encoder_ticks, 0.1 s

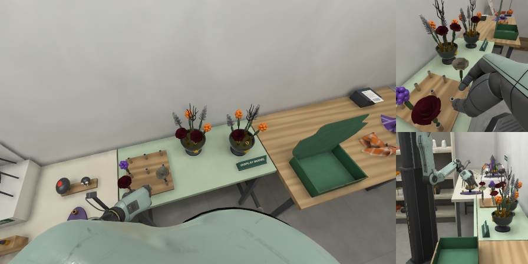R joints -104 -3 112 -53 -109 133, 183 398 169, 33 50 -80, 83 -56 -1, 11, tips 20 35 149, 21 78 150, 8 52 89, -13 49 80. Torso joints 744. Base. Head 33 53. Camera 92 40 936, 50 33 -80, 55 -84 0
867,2009,3321,1448,812,3562,11,20,35,149,21,78,150,8,52,89,-13,49,80,744,0,0,2048,2424,2651

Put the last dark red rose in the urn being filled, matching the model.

824,2041,3220,1433,854,3632,11,19,35,149,21,77,150,8,52,90,-13,48,79,744,0,0,2048,2424,2651
